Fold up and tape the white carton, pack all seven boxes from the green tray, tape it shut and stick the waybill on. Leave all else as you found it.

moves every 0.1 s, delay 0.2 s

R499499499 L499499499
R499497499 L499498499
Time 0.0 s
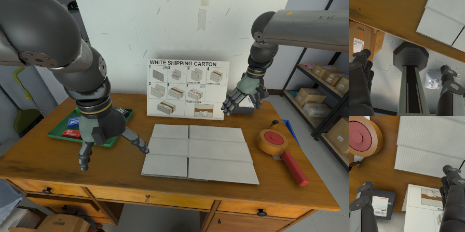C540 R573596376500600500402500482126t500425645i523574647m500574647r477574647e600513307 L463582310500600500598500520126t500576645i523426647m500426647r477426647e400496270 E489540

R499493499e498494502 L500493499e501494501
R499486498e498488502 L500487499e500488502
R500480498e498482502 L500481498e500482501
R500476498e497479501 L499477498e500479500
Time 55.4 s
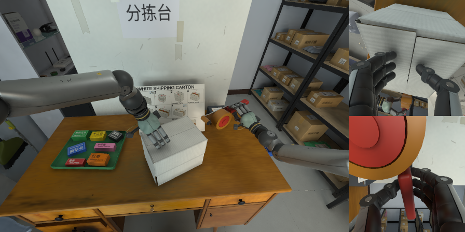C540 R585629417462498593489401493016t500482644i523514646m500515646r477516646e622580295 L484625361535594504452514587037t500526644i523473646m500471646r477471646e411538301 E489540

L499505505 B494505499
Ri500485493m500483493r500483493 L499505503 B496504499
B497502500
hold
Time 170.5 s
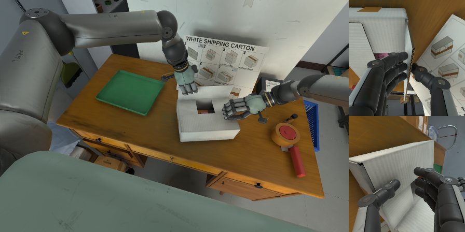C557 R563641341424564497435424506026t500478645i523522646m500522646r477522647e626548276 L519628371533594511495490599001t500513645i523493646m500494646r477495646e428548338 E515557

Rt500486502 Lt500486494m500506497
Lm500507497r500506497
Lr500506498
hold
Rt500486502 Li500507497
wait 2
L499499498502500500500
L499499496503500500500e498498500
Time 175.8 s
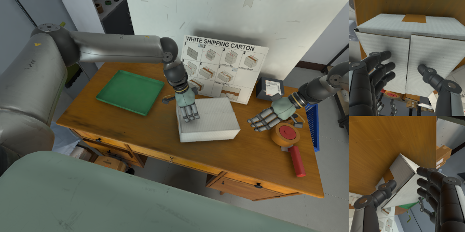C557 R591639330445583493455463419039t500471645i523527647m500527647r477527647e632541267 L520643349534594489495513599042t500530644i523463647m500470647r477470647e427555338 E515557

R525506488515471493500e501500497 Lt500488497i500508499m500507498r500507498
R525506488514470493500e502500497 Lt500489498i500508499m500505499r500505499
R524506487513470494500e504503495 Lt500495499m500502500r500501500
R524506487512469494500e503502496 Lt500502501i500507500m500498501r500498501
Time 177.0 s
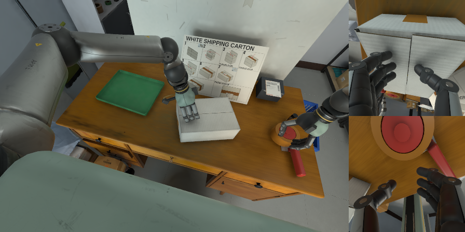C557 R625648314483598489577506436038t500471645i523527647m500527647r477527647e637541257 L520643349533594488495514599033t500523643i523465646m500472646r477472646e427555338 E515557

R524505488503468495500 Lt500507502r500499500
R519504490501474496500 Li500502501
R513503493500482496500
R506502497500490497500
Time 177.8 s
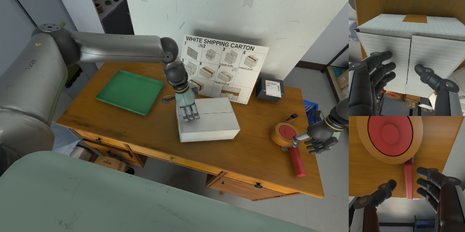C557 R637651309498599488599500485038t500471645i523527647m500527647r477527647e638541255 L520643349533594488496514599035t500524643i523465647m500471646r477471646e427555338 E515557

R501518495
R501525494500501501500e502516501
R500526495e500520502
R499523497501501500500
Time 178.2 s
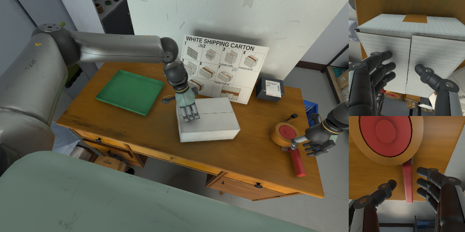C557 R638658307498599488599500484038t500471645i523527647m500527647r477527647e638545255 L520643349533594488496514599035t500524643i523465647m500471646r477471646e427555338 E515557

R498518499
R499510500
hold
hold
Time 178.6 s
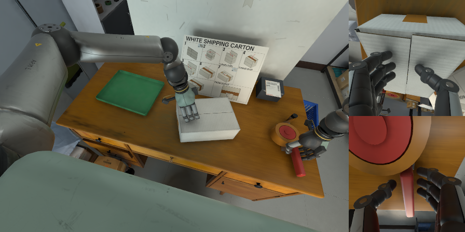C557 R638666306498599488599500484038t500471645i523527647m500527647r477527647e638549256 L520643349533594488496514599035t500524643i523465647m500471646r477471646e427555338 E515557

R499499499t500502500i500498500m500498500r500498500
Rt500505500i500495500m500495500r500495500
Rt500505500
Rt500505500i500495500m500495500r500495500
Rt500505500i500495500m500495500r500495500
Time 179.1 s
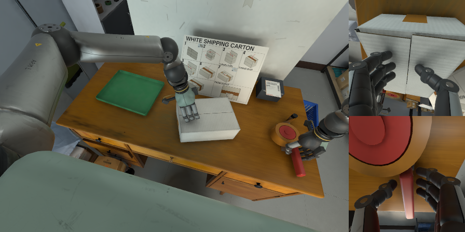C557 R638666306498599489599500484034t500473645i523524647m500524647r477524647e638550256 L520643349533594488496514599035t500524643i523465647m500471646r477471646e427555338 E515557

Rt500505500i500495500m500495500r500495500
Rt500505500i500495500m500495500r500495500
Rt500505500i500495500m500495500r500495500
Rt500505500i500495500m500495500r500495500
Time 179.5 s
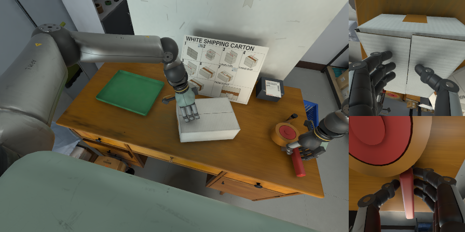C557 R638666306498599489599500484023t500478645i523519647m500519647r477519647e638550256 L520643349533594488496514599035t500524643i523465647m500471646r477471646e427555338 E515557

Rt500501500i500499500m500499500r500499500
Rt500512496i500494498m500494498r500494498
Rt500523489i500488495m500488495r500489495
Rt500531483i500483493m500484493r500484493
Rm500484493
Rt500530484i500483493m500483493r500483493
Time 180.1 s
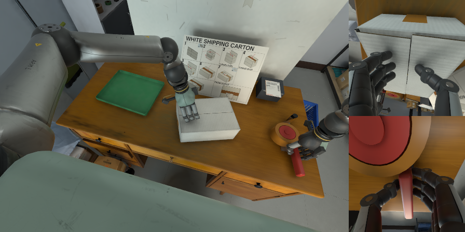C557 R638666306498599488599500484016t500482644i523516646m500516646r477516646e638550256 L520643349533594488496514599035t500524643i523465647m500471646r477471646e427555338 E515557

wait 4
R499498500
hold
hold
R495496500501504505500
R491494500503508512500
R487493499505513518500
R485493499507516523500
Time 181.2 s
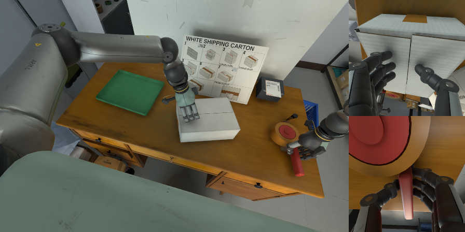C557 R636666306489599491597508478016t500482645i523516646m500516646r477515646e639550253 L520643349533594488496514599035t500524643i523465647m500471646r477471646e427555338 E515557

R485492499508517524500
R486493499510518525500
R488494499512518524500
R491496498514518523500
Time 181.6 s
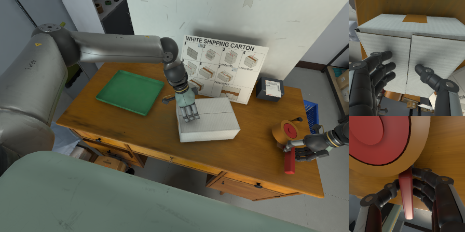C557 R630663307461592506584538461016t500482644i523516646m500516646r477515646e642553244 L520643349533594488496514599035t500524643i523465647m500471646r477471646e427555338 E515557

R492497498516519522500
R493497498517519521500
R495493498518518519500
R496486499517518518500
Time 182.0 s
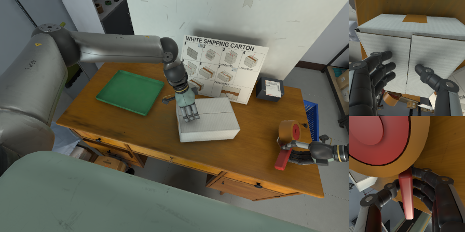C557 R626662307440571537554570454016t500482644i523516646m500516646r477516646e644559227 L520643349533594488496514599035t500524643i523465647m500471646r477471646e427555338 E515557

R498474499510520518500
R499463500501522518500
R501456502494523519500i500481492r500485494
R501455502491522521500
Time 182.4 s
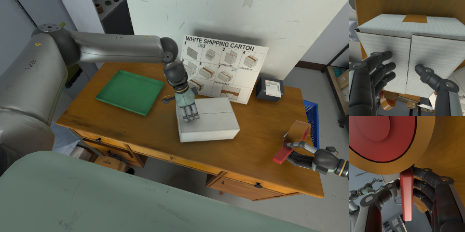C557 R625652308440545567515588455016t500483644i523518647m500516646r477515646e643560210 L520643349533594488496514599035t500524643i523465647m500471646r477471646e427555338 E515557

R502455502491521522500
R502456502492521522500
R502456502493520523500
R502456502493519523500e493486474
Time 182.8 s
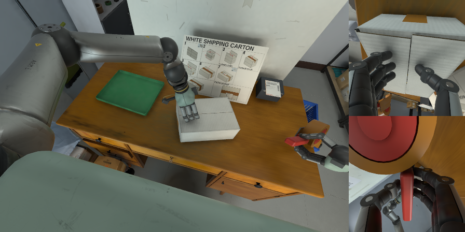C557 R627633309452537579470578446016t500483644i523518647m500516646r477515646e642550199 L520643349533594488496514599035t500524643i523465647m500471646r477471646e427556338 E515557

R505456505494519524500e493491476
R508459507495518525500
R515465512495517526500
R521472518496517527500
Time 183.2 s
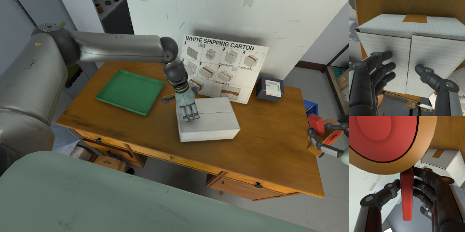C557 R630614312464529589430554454016t500483644i523518647m500516646r477515646e639545189 L520643349533594488496514599036t500524643i523465647m500471646r477471646e427555338 E515557

R527481524497517527500t500528485i500479491r500485495
R529491526498516527500
R531496527499516528500
R531499527500515528500
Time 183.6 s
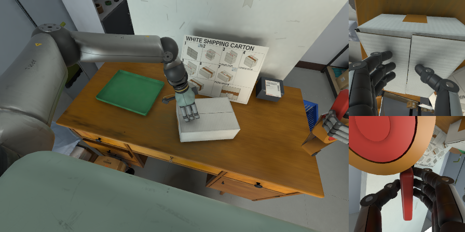C557 R640606320475521594407522470016t500483644i523517647m500516646r477515646e639546190 L520643349533594488496514599035t500524643i523465647m500471646r477471646e427555338 E515557

R531502527501514529500
R530505526502514529500
R527514524503513530500i500481492r500484494
R524523521504512530500
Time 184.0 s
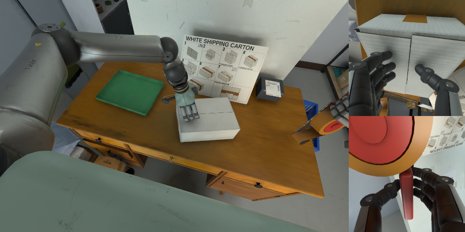C557 R656607333491511599403475494016t500483644i523516647m500516646r477515647e643553204 L520643349533594488496514599035t500524643i523465647m500471646r477471646e427555338 E515557

R517532515505511530500
R511537511506511530500
R506542507507511530500e493536536
R504541505508510529500e489538534
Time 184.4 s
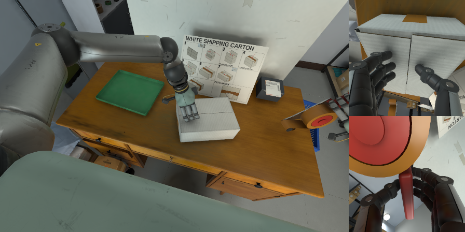C557 R665620340504502600424435504016t500482644i523516646m500516646r477516647e643565219 L520643349533594488496514599035t500524643i523465647m500471646r477471646e427555338 E515557

R502535503508507525500
R501526502506505519500
R500513500503503511500t500529485i500484493r500483493
R499503499501502504500
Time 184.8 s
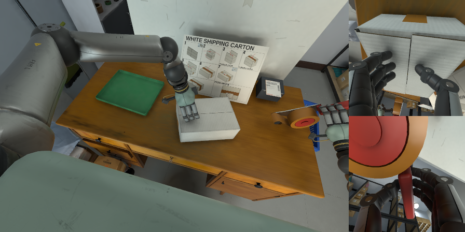C557 R667635342515494599452412502016t500482644i523515646m500515646r477516647e639580230 L520643349533594488496514599035t500524643i523465647m500471646r477471646e427555338 E515557

hold
hold
L499505500
L501505500 B499501501
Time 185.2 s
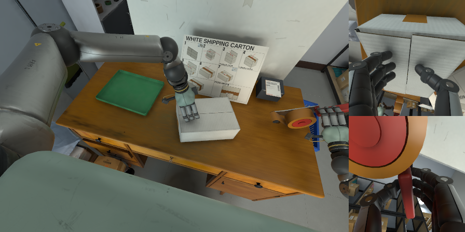C557 R667636342517494598455411502016t500482644i523515646m500515646r477516647e638581231 L520643349533594488496514599035t500524643i523465647m500471646r477471646e427555338 E515557

L505505501 B498502503
R499498500 L509505501500501500500 B496504505
L513505502500502499500 B495506507
L516505502500502499500 B493507509
L519505502500502499500 B492508510
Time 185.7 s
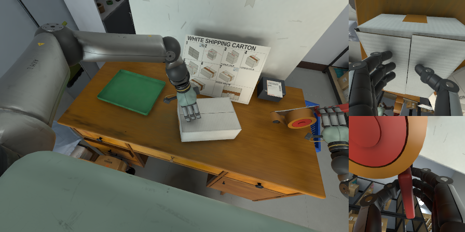C557 R667636342517494598455411503016t500482644i523515646m500515646r477516647e638581231 L522643349533594488496514599035t500524643i523465647m500471646r477471646e430555338 E515557

L522505502500502500500 B491510512
L525505502500502500500 B491511513
L526505502500503499500 B490511514
L526505502500503499500 B489511514
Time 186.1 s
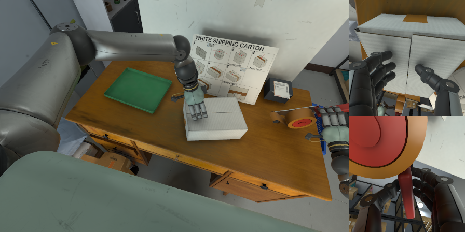C557 R667636342517494598455411503016t500482644i523515646m500515646r477516647e637581231 L532643351532594487500514599036t500525643i523465647m500471646r477471646e440556339 E515557

L526505502500503500500 B489511514
L526505501500503500500 B490511514
L525505501 B490511514
L523505500500502499500 B491510512
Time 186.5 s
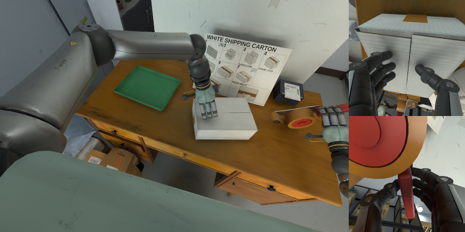C557 R667636342517494598455411503016t500482644i523515646m500515646r477516647e638581231 L542643352532594485504514599036t500525643i523465647m500471646r477471646e451555339 E515557

L519506500500502500500 B492509511
L516506500500502500500 B493508509
L513506499500502500500 B495506508
L508506499 B496504506
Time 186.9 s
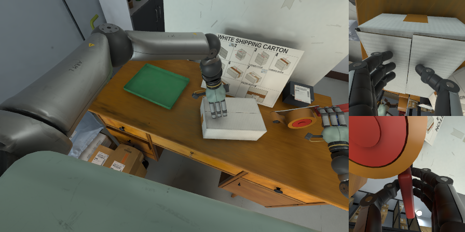C557 R667636342517494598455411503016t500482644i523515646m500515646r477516647e638581231 L553643352532593484507514599036t500525643i523466647m500471646r477471646e462555338 E515557

L504506499 B498503504
L501506499
Ri500485494r500482492
hold
